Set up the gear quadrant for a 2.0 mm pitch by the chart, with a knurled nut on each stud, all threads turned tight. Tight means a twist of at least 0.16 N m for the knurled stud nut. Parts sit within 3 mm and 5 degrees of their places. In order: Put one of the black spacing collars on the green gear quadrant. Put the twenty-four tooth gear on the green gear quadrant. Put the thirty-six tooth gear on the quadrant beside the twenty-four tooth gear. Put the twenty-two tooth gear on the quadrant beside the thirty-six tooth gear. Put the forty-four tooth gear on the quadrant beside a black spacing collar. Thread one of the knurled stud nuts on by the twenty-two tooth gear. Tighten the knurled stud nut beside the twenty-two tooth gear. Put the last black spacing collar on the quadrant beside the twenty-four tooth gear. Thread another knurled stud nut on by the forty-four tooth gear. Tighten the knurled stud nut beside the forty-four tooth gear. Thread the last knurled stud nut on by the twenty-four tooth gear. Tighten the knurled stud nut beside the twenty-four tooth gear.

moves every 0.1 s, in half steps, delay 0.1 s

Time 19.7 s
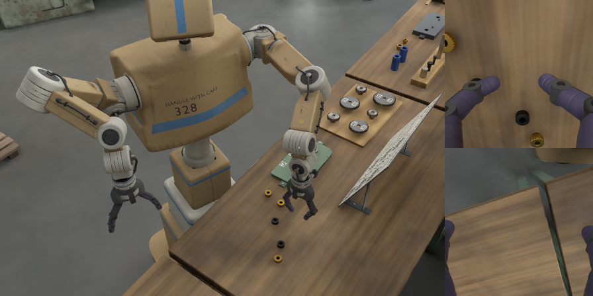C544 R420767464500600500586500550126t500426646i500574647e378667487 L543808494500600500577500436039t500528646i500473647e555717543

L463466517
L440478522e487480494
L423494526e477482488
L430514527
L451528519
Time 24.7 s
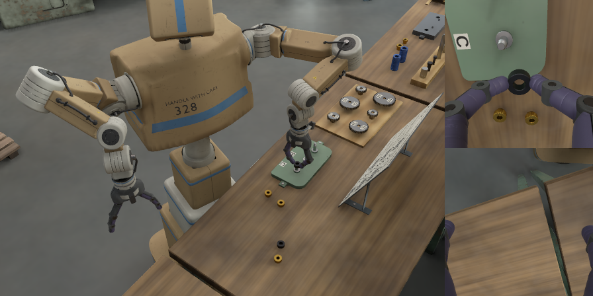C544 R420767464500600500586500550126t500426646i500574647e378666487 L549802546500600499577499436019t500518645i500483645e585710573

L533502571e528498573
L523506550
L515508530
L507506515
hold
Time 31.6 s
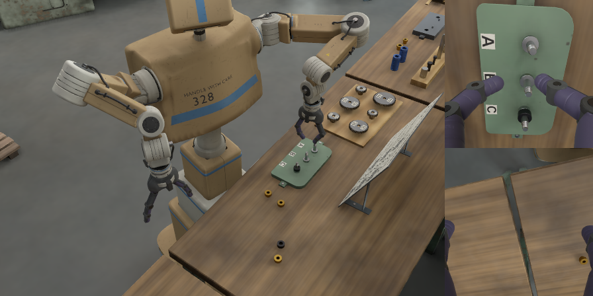C544 R444767473500600500581500559126t500426646i500574647e403666492 L562802575500600500583500444031t500524646i500477646e600709611

B487541541
B490533532
B494520519
hold
hold
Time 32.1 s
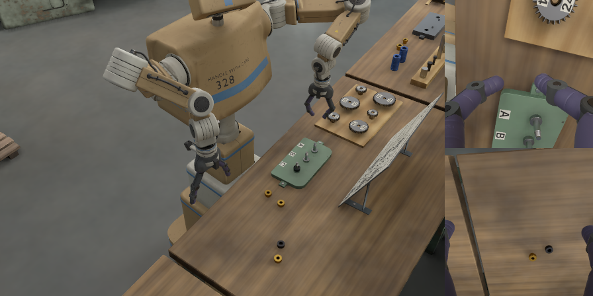C544 R475766491500600500570500571126t500426646i500574647e428667501 L576802609500600500591500458031t500524646i500477646e607709644

L513496506500506500500t500503500i500497500
L536500523500514500500t500515500i500485500
L555504536500516500500t500516500i500484500
L565504537500516500500i500487500
L560510533500516500500
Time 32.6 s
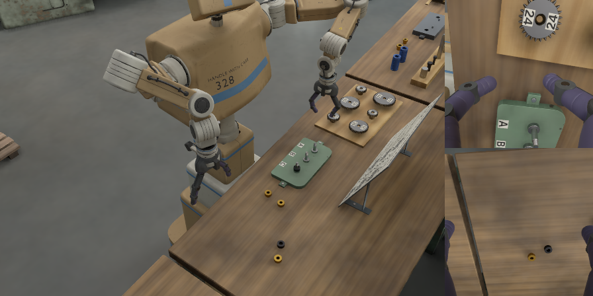C544 R475767490500600500570500571126t500426646i500574647e428666501 L583802613500600500587500450053t500536646i500466646e608710654

L550516526498518499500
L530518517499518497500
L514518509501516498500
L505510504
hold
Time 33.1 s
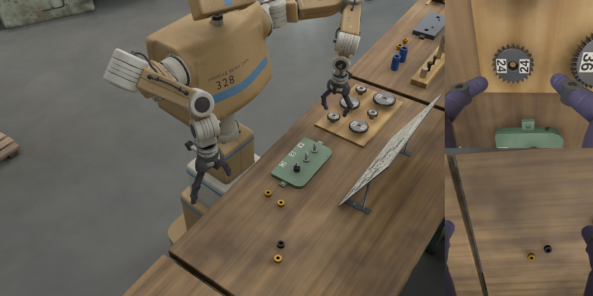C544 R475767490500600500570500571126t500426646i500574647e428666501 L595807619499600500578500437064t500541646i500460646e607713664

hold
hold
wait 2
L499498504
hold
hold
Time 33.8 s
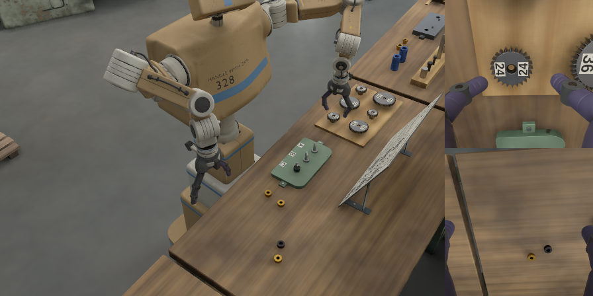C544 R475767490500600500570500571126t500426646i500574647e428666501 L595808619500600500577500437064t500541646i500460646e607713664

hold
L494508506500494500500
L489520513500488500500
L492526512500486500500
L496526507500488500500t500496500i500504500
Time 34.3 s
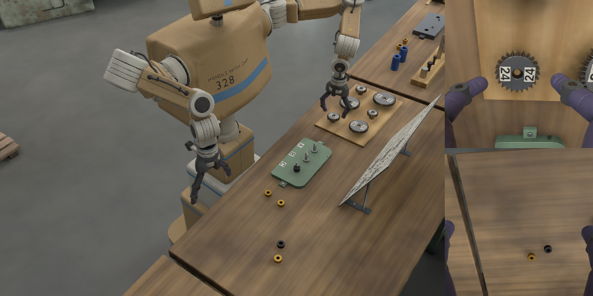C544 R475767490500600500570500571126t500426646i500574647e428666501 L594811620500600500581500441064t500541646i500460646e607715665

L497520503500492500500t500494500i500509500
L497512501498496499500t500497500i500503500
L497504501t500492499i500511499
Lt500501500i500498500
L499498502
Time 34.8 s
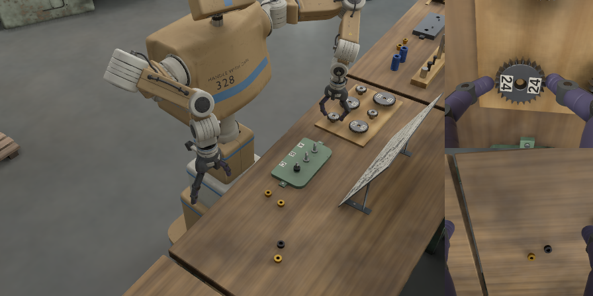C544 R475767490500600500570500571126t500426646i500574647e428666501 L594815621500600499584500445049t500534646i500468646e607718665

Lt500497500i500504500
Lt500486498i500519496
Lt500478495i500531491
Lt500497499i500505499
Lt500489497i500517496
Lt500480494i500528490
Lt500478494i500531489
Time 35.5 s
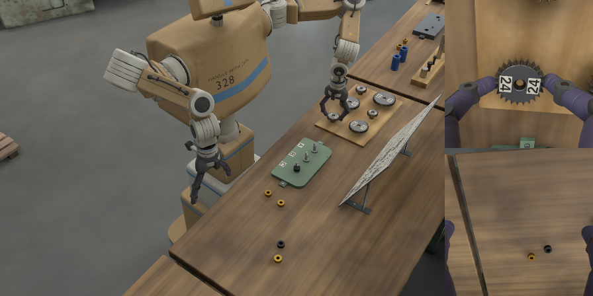C544 R475767490500600500570500571126t500426646i500574647e428666501 L594815621500600499584500445045t500532645i500470646e607718665

Lt500477493i500532488
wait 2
L497482501
L496464499e501476496
L489450488
L481444475
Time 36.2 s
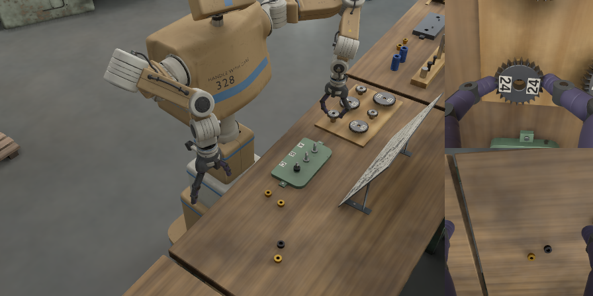C544 R475767490500600500570500571126t500426646i500574647e428666501 L593811620500600499584500445044t500531645i500470646e607715665

L465454448
L450470424
L443486413
L443494415
L448498425500498500500
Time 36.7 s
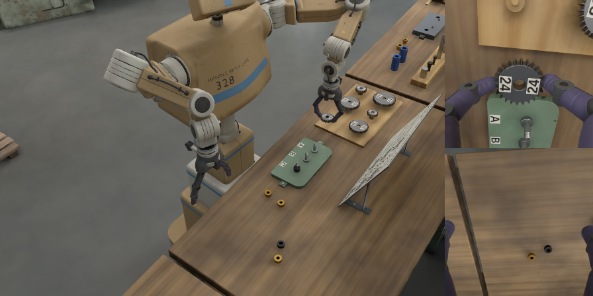C544 R475767490500600500570500571126t500426646i500574647e428666501 L582803602500600500584500445044t500531645i500470646e607710646

L459502441e477500420
L471506461
L483508475
L493506489
hold
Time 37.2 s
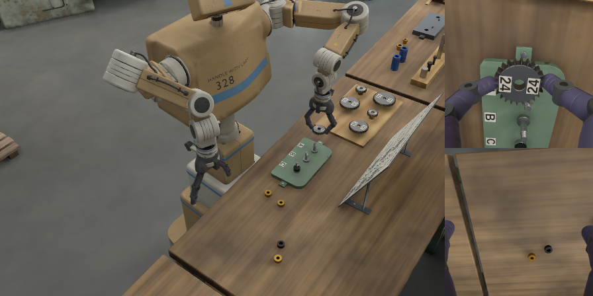C544 R475767490500600500570500571126t500426646i500574647e428666501 L574805590500600500584500446044t500531645i500470646e603711627

hold
hold
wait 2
L501498504
hold
hold
